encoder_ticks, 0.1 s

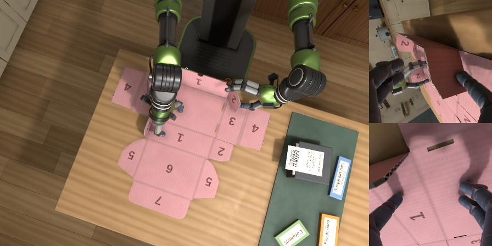R joints -18 15 81 -14 -59 -143, 607 -49 21, 1 17 -99, -98 21 2, 86, tips 0 -52 146, 12 51 147, -12 51 147. L joints 12 -4 105 23 -90 -103, 470 135 78, 12 -87 -48, 23 50 -84, 80, tips 0 49 146, 12 -48 147, -12 -48 147. Torso joints 731. Base. Camera 767 58 933, -18 -6 -98, -31 95 0
1844,2222,2970,1892,1377,421,86,0,-52,146,12,51,147,-12,51,147,2181,2003,3240,2307,1019,880,80,0,49,146,12,-48,147,-12,-48,147,731,0,0,2048

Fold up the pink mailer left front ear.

1844,2216,2951,1888,1403,432,88,0,-57,146,12,48,149,-12,51,146,2083,2004,3247,2287,1048,973,80,0,50,146,12,-48,147,-12,-48,147,730,0,0,2048
